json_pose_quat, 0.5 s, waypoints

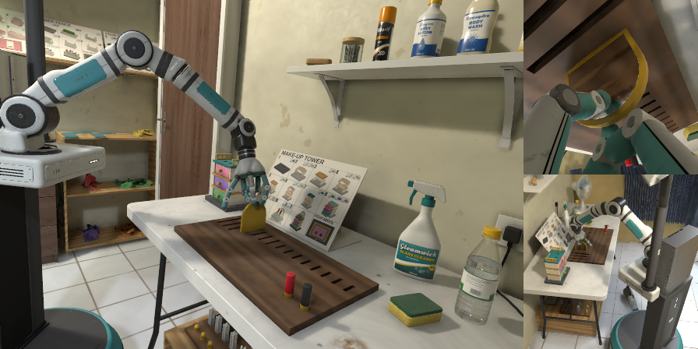R 727 109 854, 26 -32 -91, 58 -70 41, 23, tips 0 -14 147, -20 7 93, 13 18 147, -13 18 147, -97 -31 140. Base. Camera 758 -870 1153, -2 98 -20, 99 4 10
{"arm": {"position": [0.727, 0.109, 0.854], "rotation": [0.200, 0.919, 0.332, 0.071], "gripper": 0.023, "thumb": [0.000, -0.014, 0.147], "index": [-0.020, 0.007, 0.093], "middle": [0.013, 0.018, 0.147], "ring": [-0.013, 0.018, 0.147], "little": [-0.097, -0.031, 0.140]}, "base": [0.000, 0.000, 0.000]}

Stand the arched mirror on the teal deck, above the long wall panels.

{"arm": {"position": [0.727, 0.110, 0.843], "gripper": 0.024, "thumb": [0.000, -0.015, 0.147], "middle": [0.013, 0.019, 0.147], "ring": [-0.014, 0.018, 0.146]}}
